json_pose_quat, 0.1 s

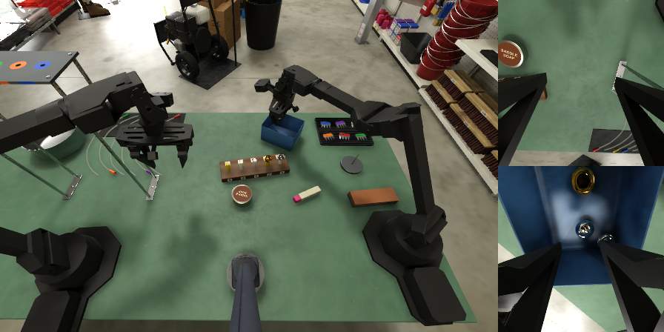R 525 -154 845, 6 8 -100, -84 55 -1, 38. L 226 177 997, -4 4 -100, 1 100 4, 66. Camera -88 -4 1418, 57 -3 -82, -6 -100 0
{"right": {"position": [0.525, -0.154, 0.845], "rotation": [0.046, -0.475, 0.879, 0.018], "gripper": 0.038}, "left": {"position": [0.226, 0.177, 0.997], "rotation": [0.022, -0.006, -1.000, -0.018], "gripper": 0.066}}

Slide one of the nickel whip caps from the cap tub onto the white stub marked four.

{"right": {"position": [0.523, -0.152, 0.828]}, "left": {"position": [0.227, 0.177, 0.997], "rotation": [0.023, -0.005, -1.000, -0.019]}}
